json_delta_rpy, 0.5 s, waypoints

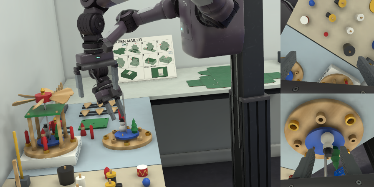R 421 -119 100, -27 37 -89, -81 -59 0, 44. L 505 270 321, 0 0 -100, 93 36 0, 110. Base. Camera 557 1578 649, -13 -96 -26, -98 16 -9

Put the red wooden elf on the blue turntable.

{"right": {"position": {"x": 73.4, "y": -43.5, "z": 31.5}, "rotation": {"roll": -17.5, "pitch": -9.8, "yaw": -1.9}}, "left": {"position": {"x": 0.1, "y": 0.2, "z": -0.1}}}
